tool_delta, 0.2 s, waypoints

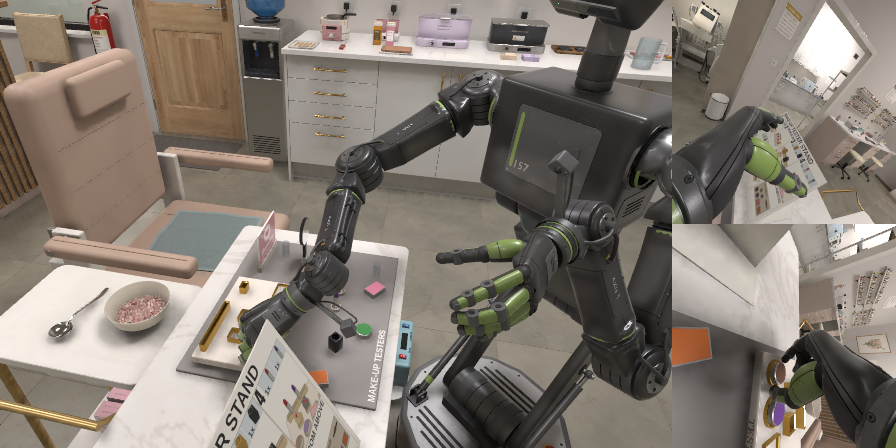R -144 690 584, -40 87 30, -65 -5 -76, 26, tips 15 18 124, 15 75 126, 6 43 71, -10 41 61, -22 40 55. L 151 359 414, -96 29 2, 7 17 98, 96, tips 15 12 123, 21 -106 124, 4 -106 125, -13 -107 122, -28 -104 102. Base. Camera 738, 1 56 83, 100 -2 0

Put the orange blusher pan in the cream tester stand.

R500500500500500500501t500500500i500500500m500500503r500500501l501499504 L500500500 B500500500
